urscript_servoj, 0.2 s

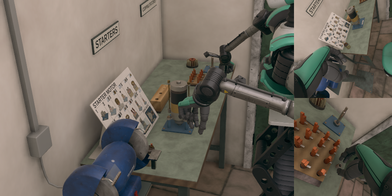R joints 72 72 -123 53 67 -41 102, 335 -743 38, 1 0 -100, -1 -100 0, 24, tips 15 27 125, 24 66 125, 6 66 125, -10 41 66, -21 39 60. L joints 101 120 -89 130 116 -72 -41, 273 370 343, 0 -1 -100, -64 77 -1, 24, tips 15 -27 124, 23 -67 125, 6 -66 125, -10 -41 66, -21 -39 60. Torso joints 391. Base. Camera 75 1404 956, 29 -85 -44, -95 -30 -5
servoj([1.2514, 1.2603, -2.1431, 0.9309, 1.1751, -0.7097, 1.7751]) # right
rq_move(191) # right
set_thumb([0.015, 0.027, 0.125]) # right
set_index([0.024, 0.066, 0.125]) # right
set_middle([0.006, 0.066, 0.125]) # right
set_ring([-0.010, 0.041, 0.066]) # right
set_little([-0.021, 0.039, 0.060]) # right
servoj([1.7697, 2.0982, -1.5594, 2.2712, 2.0323, -1.2595, -0.7223]) # left
rq_move(190) # left
set_thumb([0.015, -0.027, 0.124]) # left
set_index([0.023, -0.067, 0.125]) # left
set_middle([0.006, -0.066, 0.125]) # left
set_ring([-0.010, -0.041, 0.066]) # left
set_little([-0.021, -0.039, 0.060]) # left
set_torso([0.391])
set_base([0.000, 0.000, 0.0000])

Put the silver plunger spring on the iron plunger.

servoj([1.1973, 1.2180, -2.1405, 0.8757, 1.2058, -0.6757, 1.7820]) # right
set_index([0.024, 0.066, 0.126]) # right
set_ring([-0.010, 0.041, 0.067]) # right
servoj([1.7700, 2.1003, -1.5590, 2.2720, 2.0329, -1.2602, -0.7233]) # left
set_middle([0.006, -0.067, 0.125]) # left
set_base([0.000, 0.000, -0.0002])
